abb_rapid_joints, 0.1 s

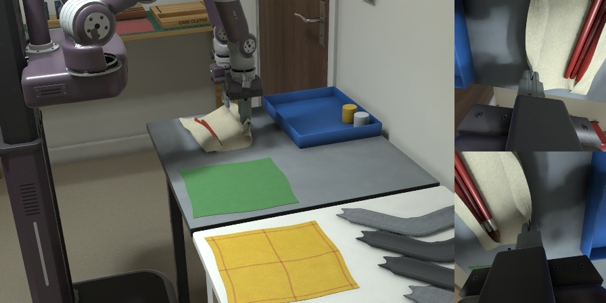R joints -18 63 0 97 0 19 -71, 464 -55 58, 1 0 -100, 100 0 1, 2. L joints -14 69 -14 110 -1 15 -74, 455 90 58, 1 0 -100, -100 0 -1, 3. Torso joints 793. Base. Camera 21 -1671 766, 21 88 -43, 97 -25 -5
T_ROB_R: MoveAbsJ [-18.5,63.3,0.4,96.9,-0.5,18.9,-71.2], vmax, fine, tool0;
T_ROB_R: g_MoveTo 2.4;
T_ROB_L: MoveAbsJ [-14.3,69.2,-14.0,109.6,-1.4,14.5,-74.1], vmax, fine, tool0;
T_ROB_L: g_MoveTo 2.8;
Set_torso [792.7];
Set_base [0.0,0.0,0.0];

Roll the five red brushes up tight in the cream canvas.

T_ROB_R: MoveAbsJ [-18.4,63.6,0.3,96.6,-0.5,19.0,-71.2], vmax, fine, tool0;
T_ROB_R: g_MoveTo 4.3;
T_ROB_L: MoveAbsJ [-14.2,69.4,-14.0,109.3,-1.4,14.6,-74.2], vmax, fine, tool0;
T_ROB_L: g_MoveTo 4.0;
